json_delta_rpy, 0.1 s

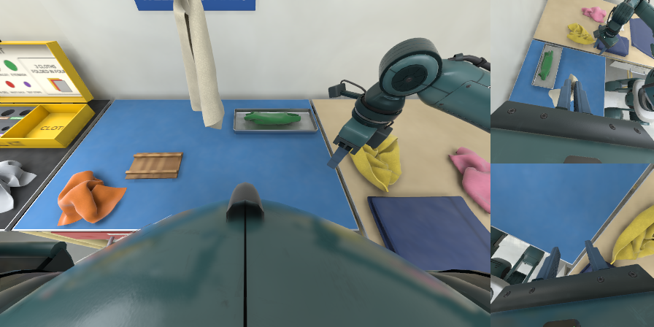R 354 -234 953, 0 1 -100, 70 -72 -1, 48. L 513 115 1224, 0 -70 -71, -100 1 0, 8. Base. Head 0 54. Camera 102 0 1275, 58 0 -81, 0 -100 0

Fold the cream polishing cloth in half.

{"left": {"position": {"x": -0.4, "y": -0.2, "z": 0.0}, "rotation": {"roll": -0.2, "pitch": 0.0, "yaw": 0.1}, "grip": 0.06}}
